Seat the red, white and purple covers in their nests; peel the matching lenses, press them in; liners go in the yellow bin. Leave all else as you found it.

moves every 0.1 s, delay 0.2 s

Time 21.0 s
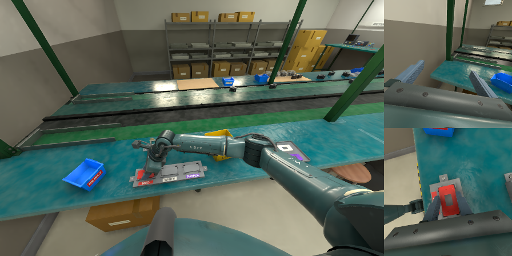C541 R447629325447585491484500599039e549576313 L330574234448508585585519550110e424604182 E490540

R500500500500500500539
hold
hold
hold
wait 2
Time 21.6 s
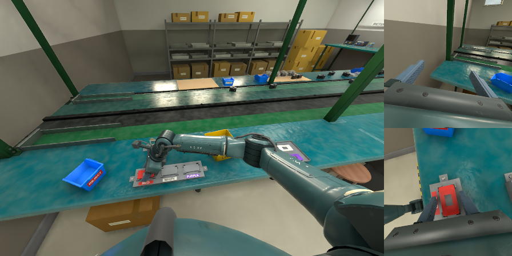C541 R447629325447585491484500599059e549576313 L330574234448508585585519550110e424604182 E490540

hold
hold
R502495500
R504487501500501500500
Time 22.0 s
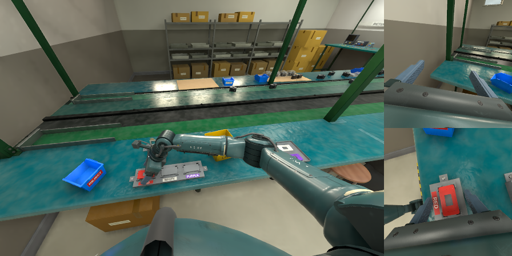C541 R447629325447585491484500599078e549576313 L330574234448508585585519550110e424604182 E490540

R516481504500504500500
R533481509500509500500
R546482512500512501500
R550482513500513501500
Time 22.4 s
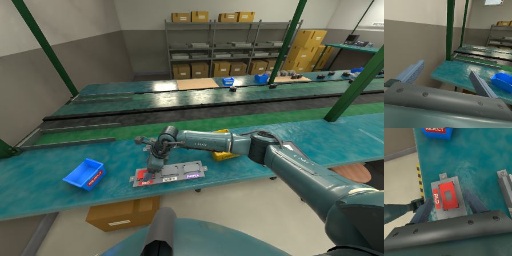C541 R452623326447585494489500599078e553574315 L330574234448508585585519550110e424604182 E490540

R551483512500514500500
R551485512500514500500
R552488513499514500500
R552492514499514500500e546489483
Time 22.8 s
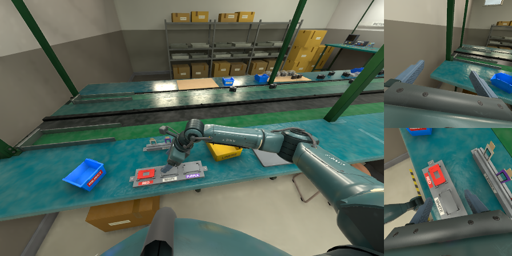C541 R471616331446584504506500600078e574571313 L330574234448508585585519549110e424604182 E490540

R553495513500514500500e545488480
R553498513500514500500e543489476
R554500513500515500500e540489473
R554501514500515500500
